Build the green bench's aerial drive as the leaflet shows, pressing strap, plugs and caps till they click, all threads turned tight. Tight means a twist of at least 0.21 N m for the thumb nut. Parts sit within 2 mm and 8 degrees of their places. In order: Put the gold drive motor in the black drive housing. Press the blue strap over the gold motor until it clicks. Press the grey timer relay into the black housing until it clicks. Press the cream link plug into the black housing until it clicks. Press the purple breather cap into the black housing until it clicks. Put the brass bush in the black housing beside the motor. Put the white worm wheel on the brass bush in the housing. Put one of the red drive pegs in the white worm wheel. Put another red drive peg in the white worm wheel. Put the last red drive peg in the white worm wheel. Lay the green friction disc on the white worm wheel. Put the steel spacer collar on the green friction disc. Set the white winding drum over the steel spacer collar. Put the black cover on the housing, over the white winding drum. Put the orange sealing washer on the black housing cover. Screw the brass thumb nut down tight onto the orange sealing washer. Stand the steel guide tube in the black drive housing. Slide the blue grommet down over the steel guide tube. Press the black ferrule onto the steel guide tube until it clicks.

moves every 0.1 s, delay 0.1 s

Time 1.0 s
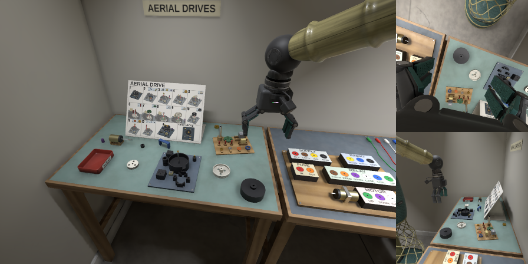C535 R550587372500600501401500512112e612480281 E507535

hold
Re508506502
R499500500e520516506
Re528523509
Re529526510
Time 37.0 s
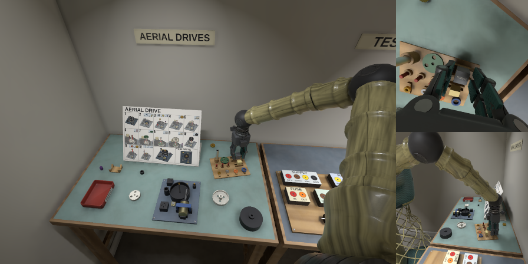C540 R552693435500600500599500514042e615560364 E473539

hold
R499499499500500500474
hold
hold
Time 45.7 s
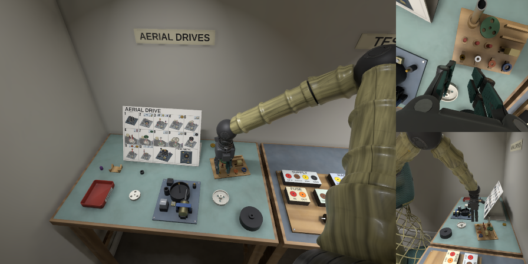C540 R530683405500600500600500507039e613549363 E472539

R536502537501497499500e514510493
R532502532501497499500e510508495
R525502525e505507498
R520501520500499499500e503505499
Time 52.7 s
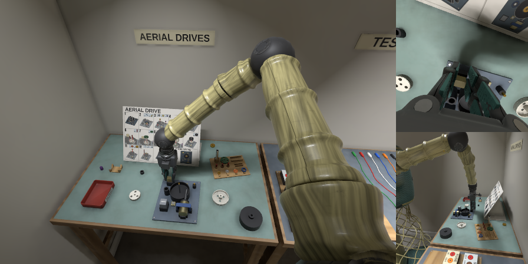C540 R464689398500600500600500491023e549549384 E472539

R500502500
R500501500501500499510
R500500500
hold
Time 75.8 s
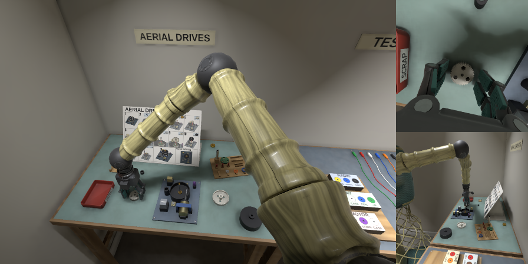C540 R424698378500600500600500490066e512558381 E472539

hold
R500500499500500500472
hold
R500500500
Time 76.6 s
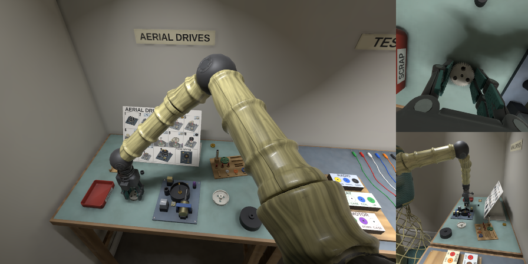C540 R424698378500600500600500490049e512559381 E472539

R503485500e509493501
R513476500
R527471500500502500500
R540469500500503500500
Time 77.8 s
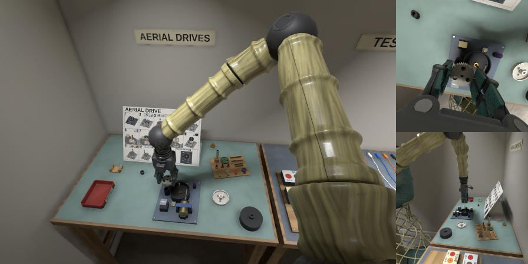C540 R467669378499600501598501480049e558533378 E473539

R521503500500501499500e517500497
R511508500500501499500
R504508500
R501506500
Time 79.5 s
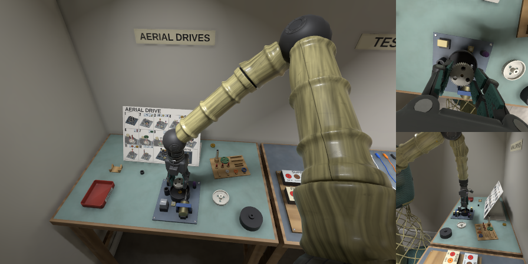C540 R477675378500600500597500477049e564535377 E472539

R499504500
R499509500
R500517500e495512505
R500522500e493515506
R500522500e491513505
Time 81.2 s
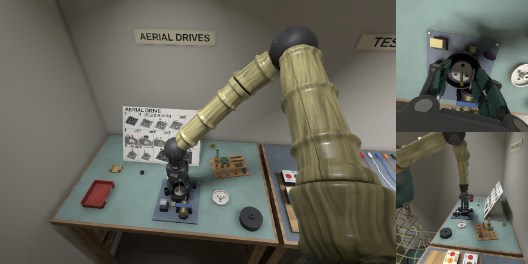C540 R477684378500600500597500477057e560541380 E472539

R515466509500498500500e530483489
R525476516500497500500e536490489
R536493523500496500500e541500490
R544506528500495500500e543508491
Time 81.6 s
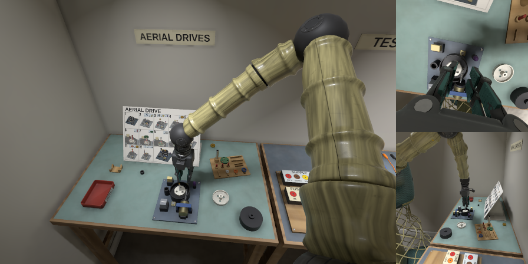C540 R485671384500600500598500481029e573534376 E472539

R547512530500495500500e542513492
R547513530500495500500e539514491
R547513530500495499500e538514490
R547513530501495499500e534515490
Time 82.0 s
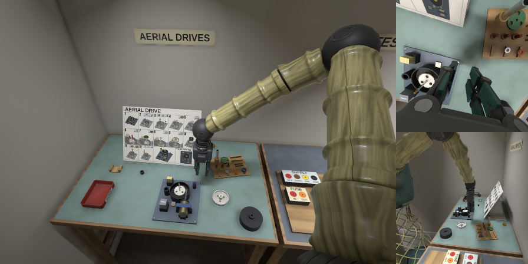C540 R505676396499600500599501488029e591539371 E472539

R547513530501495500500e531516490
R545513528500495500500e531515489
R541512526500495499500e525514491
R535510522501496499500
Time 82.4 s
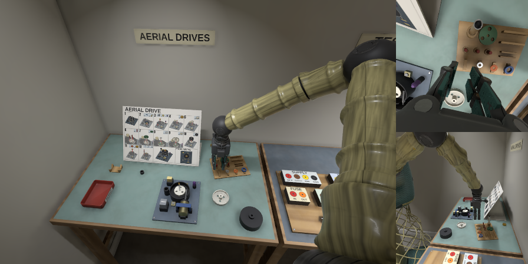C540 R526682409499600499600500496029e605546367 E473539

R527507518501497500500
R521505514501498500500
R514503509
R508502505500499499500
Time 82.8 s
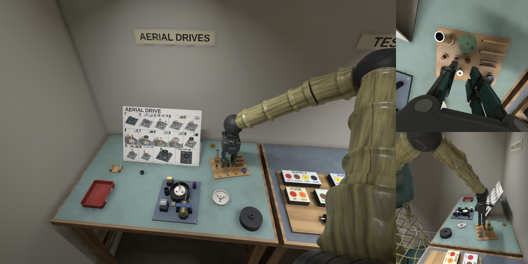C540 R537686416499600500600501500029e612550364 E473539

R503501502
hold
hold
R499504499500500500493
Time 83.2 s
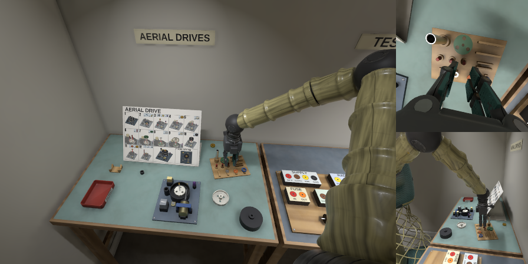C540 R539686417500600500600500501029e613551363 E473539

R499510499e498507503
R500515500
R501516500
R500513500
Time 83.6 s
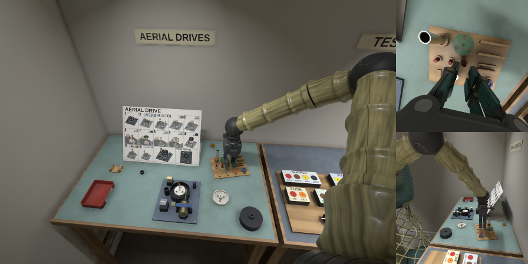C540 R539691418500600500600500501022e612553365 E473539

R499508499
R499503499
hold
hold
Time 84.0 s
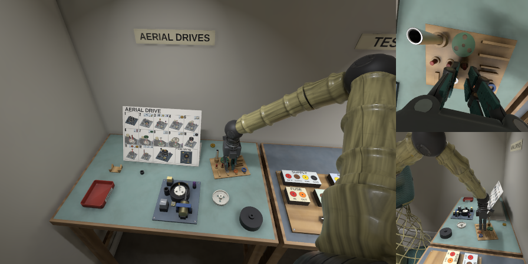C540 R539694418500600500600500501022e610554366 E473539

R500500499501500500478
hold
R499499499500500500500
R499499500
hold
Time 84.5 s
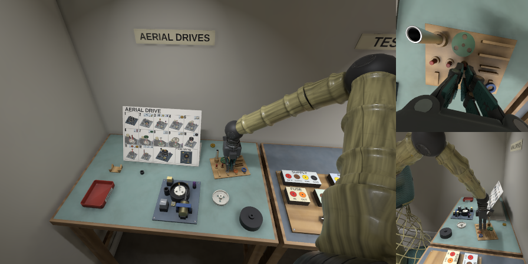C540 R539694417500600500600500501007e610554366 E472539

hold
hold
hold
R500493499
R498485499
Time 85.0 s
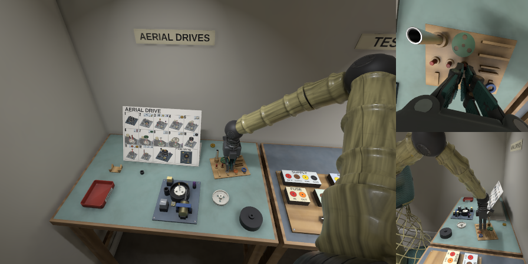C540 R539694418500600500600500501007e610554366 E472539

R493475495500502500500e507490493
R484470489500505500500e504487494
R470473481500509500500e492483500
R458480474500513499500e478481508
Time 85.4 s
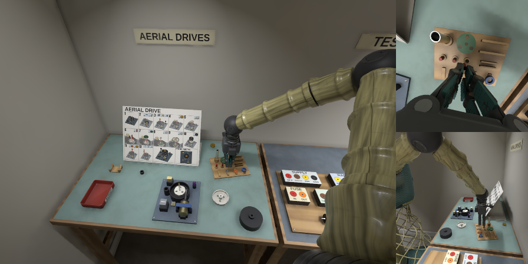C540 R535685415500600501600500497007e612550364 E473539

R452484470499515499500e471482511
R451484468499515500500e468482511
R451484468500515501500e467482510
R452484468500516501500e464482510
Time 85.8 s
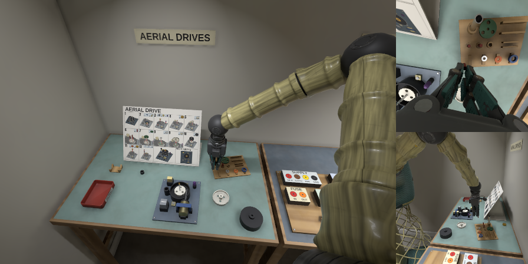C540 R517677403501600500597499477007e601542368 E473539

R451484468500516500500e463482509
R450484468500515500500e461482508
R451484468499515500500e458484507
R452485469499516500500e457484506
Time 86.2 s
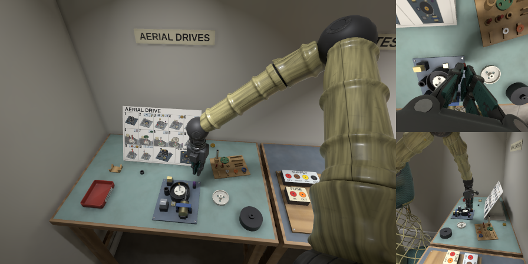C540 R495671389500600501589500455007e584534372 E472539

R455490471500515500500e456488506
R459498473500513500500e457492506
R468513480500510501500e461503508
R479527487500507501500e468514510
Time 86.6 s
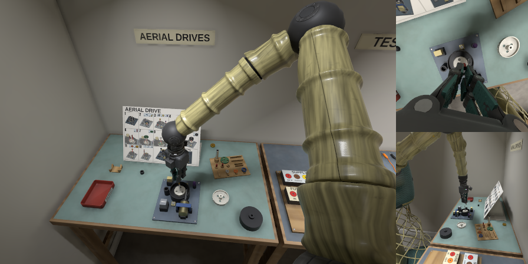C540 R476667377501600501577500437007e564528375 E472539

R490530494e478517509
R498527498
R501519499
R500511499
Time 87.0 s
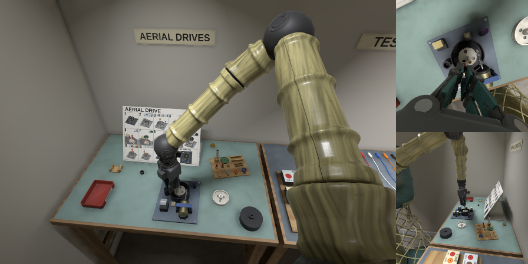C540 R470678373500600500573500432007e553534378 E472539

R500505500
hold
hold
hold
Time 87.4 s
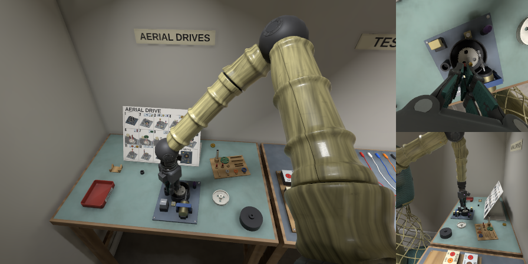C540 R470681373500600501573500432007e552536379 E473539

R499504500
R499508500
R500510500
R500509500
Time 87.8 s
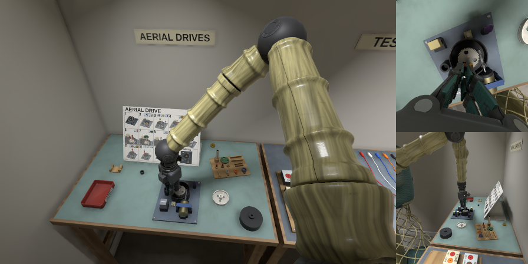C540 R470683374500600501573500432007e551537380 E472539

R500508499
R500506499
R500504499
hold
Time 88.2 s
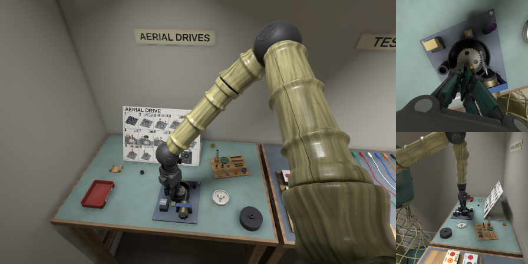C540 R470687374500600501573500432007e549539380 E472539

hold
hold
R499500500500500500510
R499500500500500500508
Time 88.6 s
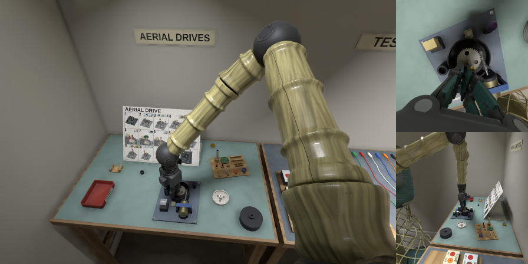C540 R470687373500600501573500432007e549539380 E472539

hold
hold
hold
R500495500e506500500
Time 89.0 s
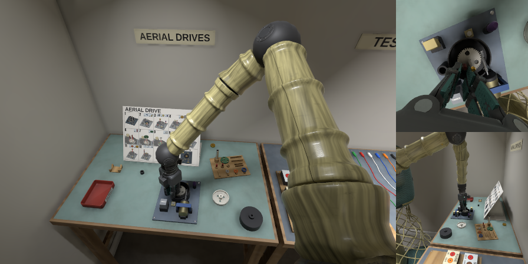C540 R470687373500600501573500432015e549539380 E472539

R500488500
R501476500
R501462500e517477490
R506458504500497500500e527478489
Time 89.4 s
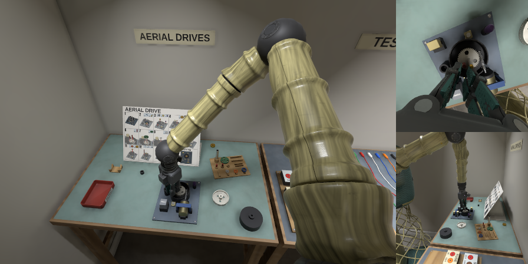C540 R470682373500600501573501432015e552536379 E472539

R516464511499493500514
R529481520499488500500
R539500528500484500500e544507495
R546512533500481499500e546516496
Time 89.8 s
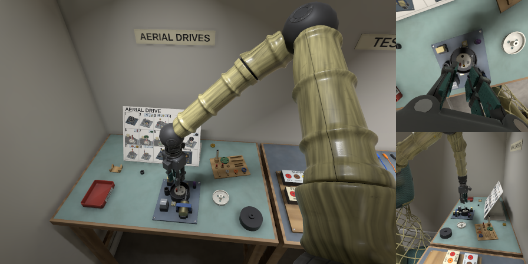C540 R477667378499600500580501440029e566529375 E472539

R548516534500480499500e543520496
R548517533500480500500e542519494
R547517533500480500500e540519493
R548518533500480500500e538519492
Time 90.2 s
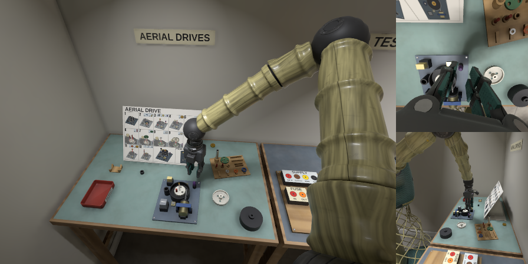C540 R497673392500600500594500465029e585536372 E472539

R547517533501480500500e534519492
R544516532501481500500e530518492
R539514528501483499500e524516493
R533512523501486499500
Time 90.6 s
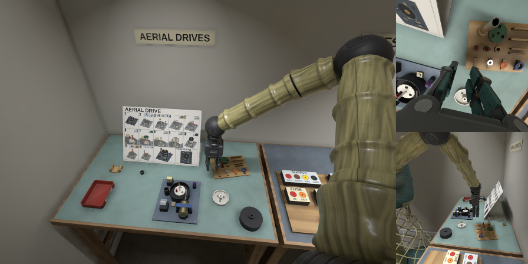C540 R518681407499600500600501493029e601545369 E473539

R526510518500488500500
R518506513500492500500
R511503508501495499500
R506501504
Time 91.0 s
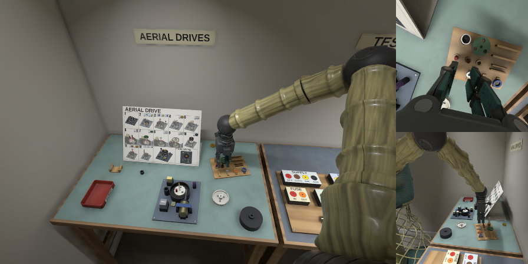C540 R530686415499600499599501511029e607550366 E473539

R501500501500499500500
hold
hold
R500501499500500500493
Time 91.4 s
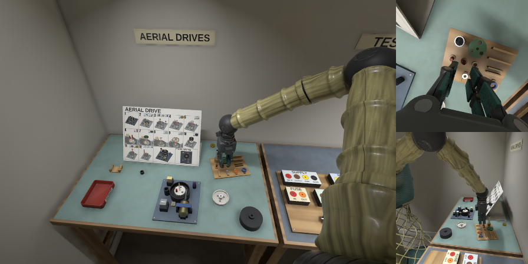C540 R531686416500600500599500514029e608550366 E473539

R500505499
R500510499
R499514500e494507505
R499516500e495509505
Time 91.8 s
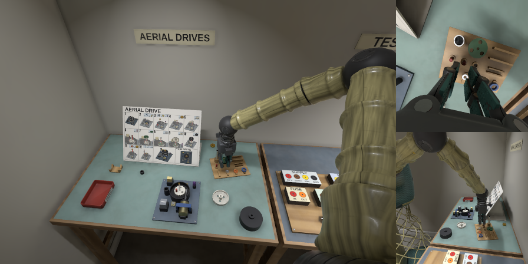C540 R531688416500600500599500514022e607551367 E472539

R499513500e496507504
R500508499501500500500e498504502
R500503499
hold
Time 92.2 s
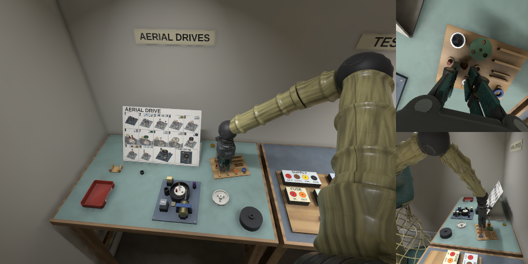C540 R531694416500600500599500514022e605554369 E472539

hold
R499500500500500500478
hold
hold
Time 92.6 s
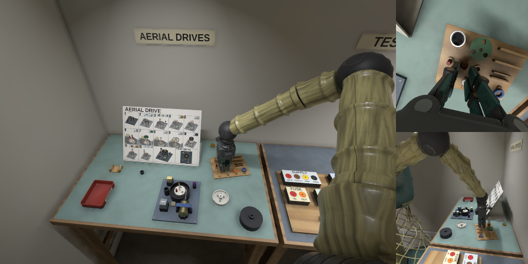C540 R531694416500600500599500514016e605554369 E472539

hold
hold
hold
R500493500
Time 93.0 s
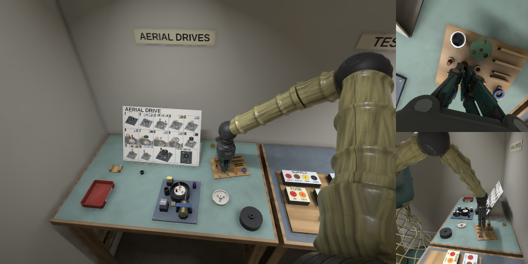C540 R531694416500600500599500514007e605554369 E472539

R499486499
R494477495500497500500
R488473488500493500500
R476477478500487499500e496488499
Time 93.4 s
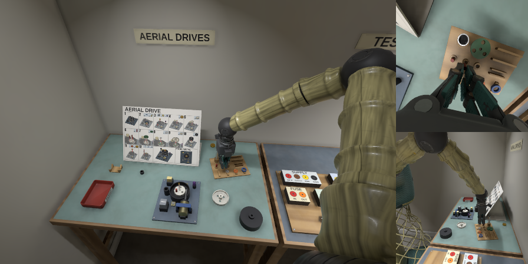C540 R530687415499600501599500517007e606551367 E472539

R466486469500481499500e488490504
R460491465499477500500e479490508
R458491463499476500500e476489509
R457491461500476500500e472489510
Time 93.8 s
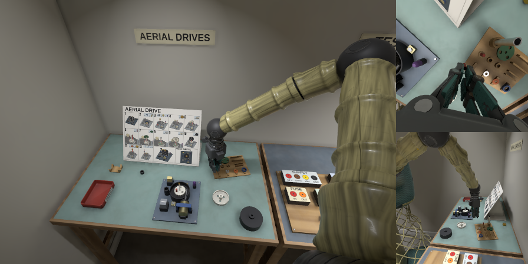C540 R515681402500600500590500544007e602546368 E473539

R458492461500476501500e469490510
R458492462499476501500e468490510
R460492464499477500500e466492510
R464493467499479500500e468494509
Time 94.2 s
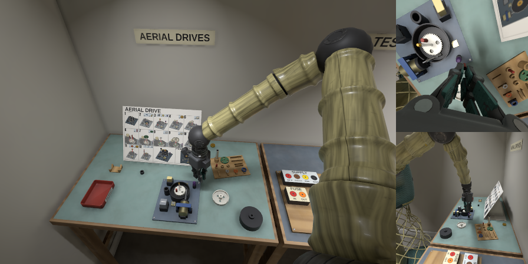C540 R497678386500600501568499573007e588541373 E472539

R469496471499482500500e471495507
R477503479500487501500e475500506
R485511486500492501500e480504506
R493512494500496501500e489507505
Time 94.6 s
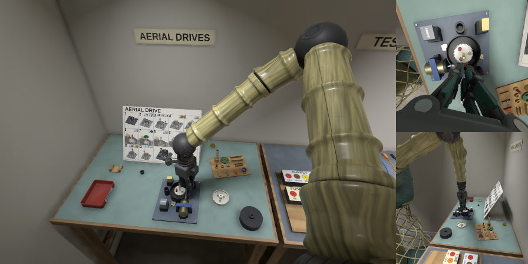C540 R485678375500600501549499587007e575539377 E472539

R498509498e495506503
R500505500500500500500e499504502
hold
R499499500
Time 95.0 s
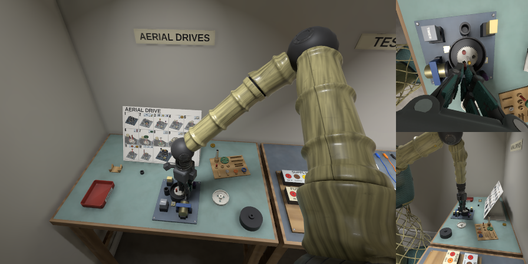C540 R484682374500600500547500588007e571542378 E472539

hold
R500500499
R500504500
R499508500
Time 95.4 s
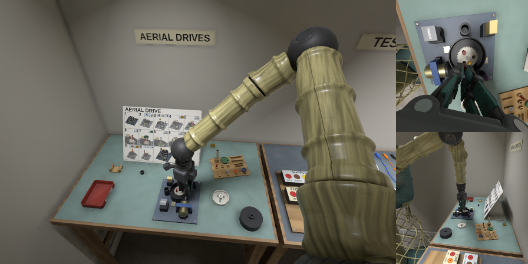C540 R484682374500600500547500588007e572542378 E473539

R499510500
R500510499
R501508500
R501506501
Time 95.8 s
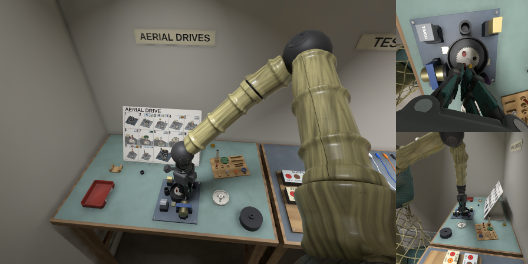C540 R484686374500600500547500588007e570544379 E473539

hold
hold
R500500499
hold
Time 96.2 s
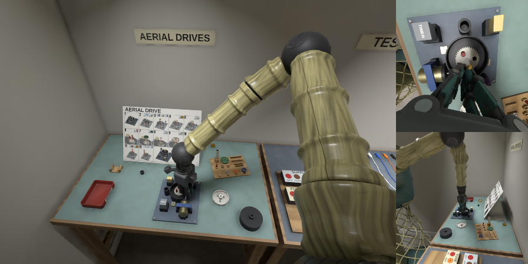C540 R484687374500600500547500588007e569544380 E472539

hold
hold
R499500500500500500510
R499500500500500500508
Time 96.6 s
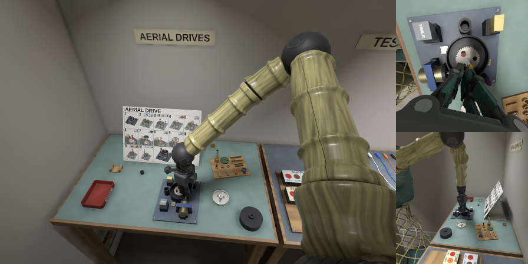C540 R484687374500600500547500588007e569544380 E472539

hold
hold
R500496500
R500490500e506495497
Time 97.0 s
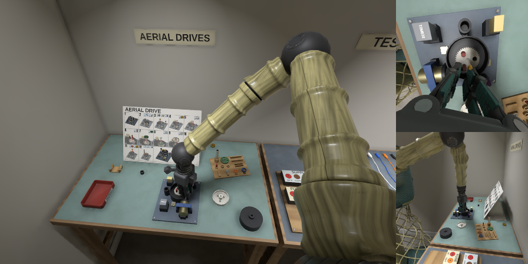C540 R484687374500600500547500588015e569545380 E472539

R503484500500503500500e512493495
R508480502500510500500e518490493
R514484505500518500514e522493493
R520494509500525500500e524498493
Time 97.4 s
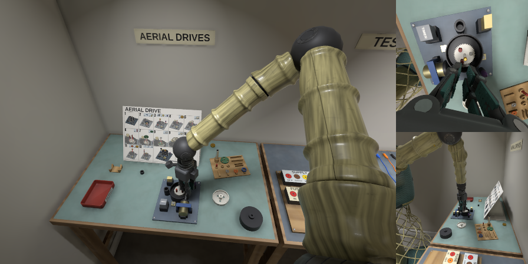C540 R487680375500600501556500583016e574541378 E472539

R521501513500529500500e522502494
R519503517500531500500e520504495
R517502520500531499500e517504496
R515502521500530499500e514505497
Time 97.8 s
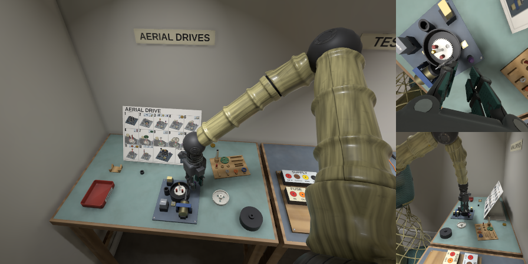C540 R495680381499600500586500551029e583542375 E472539

R514502522500530500500e512504497
R514503523500531500500e511504497
R514503523500531499500e511503497
R513502523500531499500e509504498
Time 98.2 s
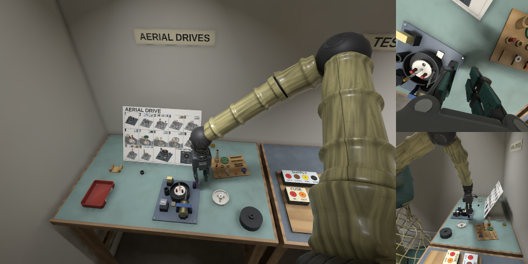C540 R502681391500600500600500508029e589544373 E472539

R513502523501531500500e507504498
R513503523501530500500e507503498
R514502523500530500500e507503498
R514502523500531499500e507502498
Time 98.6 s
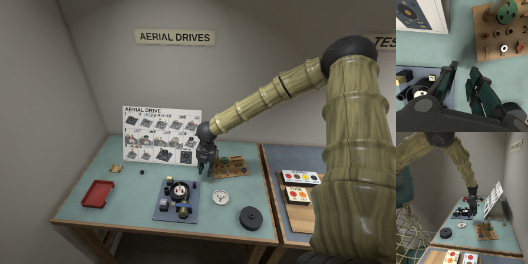C540 R508683401500600500593500463029e593545372 E472539

R514503522501531499500e504503499
R514503523501530499500e504503499
R513501523500530500500
R513502521500529500500
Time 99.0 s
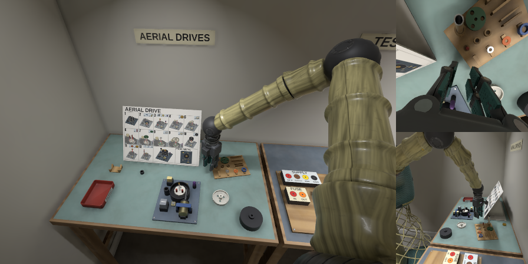C540 R514684411500600500566500425029e596547372 E472539

R510502517501524500500
R507501512501516500500
R503500506500509500500
R501499502e501502500
